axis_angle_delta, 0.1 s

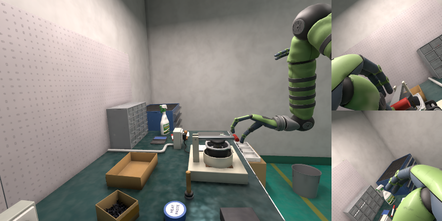R 459 -52 542, 54 77 -34, 84 -54 10, 118, tips 15 -28 141, 23 110 144, 6 110 144. L 548 197 188, 53 54 -65, -46 -46 -76, 48, tips 15 -10 146, 23 -73 144, 6 -72 144. Camera 146 852 434, 83 -54 -16, -55 -83 -6

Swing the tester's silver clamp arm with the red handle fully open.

right position: 0.0 0.0 0.0; rotation: -0.26 -0.91 0.33 0.1
left position: 1.1 1.1 -1.5; rotation: 0.47 -0.87 -0.17 0.6; gripper: 4.8; thumb: 0.0 0.1 0.0; index: 0.0 0.0 0.0; middle: 0.0 0.1 -0.1
